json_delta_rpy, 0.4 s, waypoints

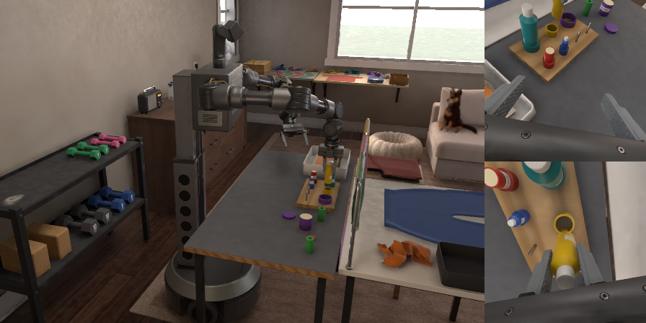R 606 -133 149, -1 0 -100, 99 -14 0, 33. L 434 114 179, 32 -71 -63, -91 -41 0, 107. Base. Camera 524 -2008 906, -16 92 -36, 98 18 1

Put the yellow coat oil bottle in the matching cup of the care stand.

{"right": {"position": {"x": 1.8, "y": 14.3, "z": -20.2}, "rotation": {"roll": 0.2, "pitch": -0.2, "yaw": 0.0}, "grip": 0.25}, "left": {"position": {"x": -0.2, "y": -0.8, "z": 0.3}}, "base": {"forward": 0.1, "left": 0.0, "turn_left": 0.0}}
